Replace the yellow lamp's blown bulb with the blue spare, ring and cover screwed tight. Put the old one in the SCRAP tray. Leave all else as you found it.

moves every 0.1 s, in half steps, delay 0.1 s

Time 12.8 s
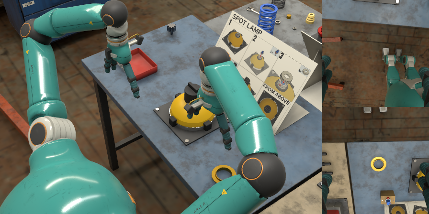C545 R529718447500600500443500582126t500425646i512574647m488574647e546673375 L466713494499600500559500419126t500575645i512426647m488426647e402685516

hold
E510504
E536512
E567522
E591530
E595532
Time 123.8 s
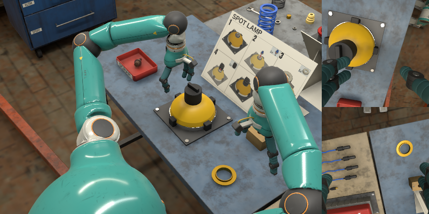C545 R559718428499600500458500591126t500425646i512574647m488574647e563673355 L507738518500600500427500432074t500546645i512455647m488455647e437704524

hold
hold
L500500500
hold
hold
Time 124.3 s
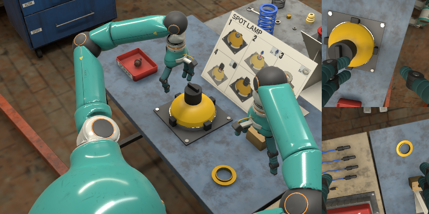C545 R559718428500600500458500591126t500425646i512574647m488574647e563673355 L507738518500600500427500432074t500546645i512455647m488455647e437704524

hold
hold
hold
hold
hold
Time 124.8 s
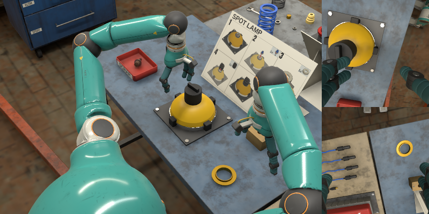C545 R559718428500600500458500591126t500425646i512574647m488574647e563673355 L507738518500600500427500432074t500546645i512455647m488455647e437704524

done
